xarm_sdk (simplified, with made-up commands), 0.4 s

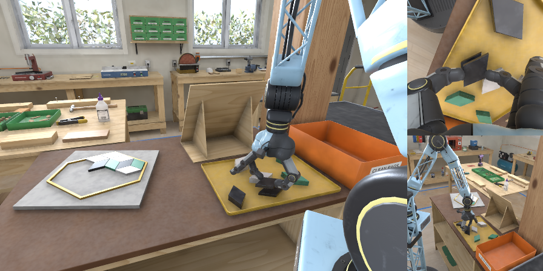R 274 -399 925, 1 -1 -100, 97 -26 1, 38, tips 0 -33 158, 30 112 167, 0 29 160, -30 112 167. Base. Camera 197 210 1329, 41 -82 -39, -89 -45 1
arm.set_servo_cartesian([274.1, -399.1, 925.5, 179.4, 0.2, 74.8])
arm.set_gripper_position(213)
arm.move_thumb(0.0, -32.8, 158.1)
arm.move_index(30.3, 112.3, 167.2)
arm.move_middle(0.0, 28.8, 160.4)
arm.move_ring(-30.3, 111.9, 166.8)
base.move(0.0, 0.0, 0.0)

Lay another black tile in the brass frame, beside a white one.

arm.set_servo_cartesian([356.9, -369.4, 942.3, 179.6, 0.2, 83.3])
arm.set_gripper_position(131)
arm.move_thumb(0.0, -30.6, 157.1)
arm.move_index(30.3, 116.6, 163.5)
arm.move_middle(0.0, 25.6, 159.1)
arm.move_ring(-30.3, 111.1, 167.4)
base.move(-0.1, 0.0, 0.0)
